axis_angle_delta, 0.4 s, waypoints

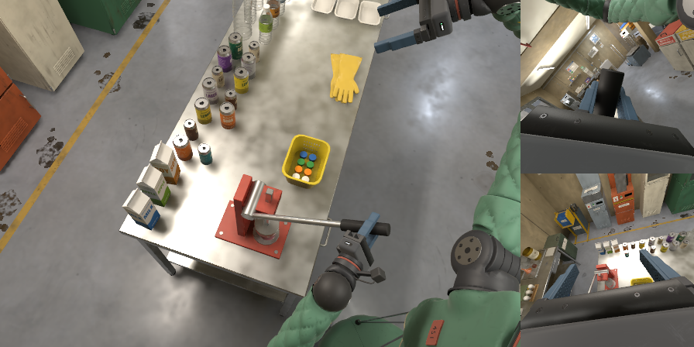R 509 -485 871, 82 15 -55, 11 -99 -10, 110. L 370 -236 512, -30 -95 1, -49 14 -86, 32. Camera 550 170 1410, 14 -43 -89, -94 -33 2

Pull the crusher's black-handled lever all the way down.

right position: 0.0 0.0 0.0; rotation: 0.21 0.97 0.13 0.1
left position: -4.9 0.0 -16.7; rotation: 0.16 -0.99 -0.05 25.4; gripper: 2.6
